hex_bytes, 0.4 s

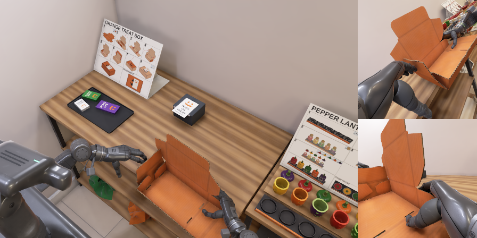R 105 1131 595, -70 53 48, 23 -46 86, 54, tips 20 13 124, 21 82 125, 4 82 125, -13 83 121, -27 84 109. L -194 1060 707, 38 92 -2, -89 36 -28, 96, tips 16 13 123, 21 -105 124, 4 -107 125, -12 -107 122, -28 -101 104. Base. Camera 1958, 0 74 68, 100 1 0

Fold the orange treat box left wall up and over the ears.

8008008008008008005CC8387F880A8057F48018008008008008008008008008009B673488B95865D5470008008008007F77F47F9800800800800800800800800800800800800
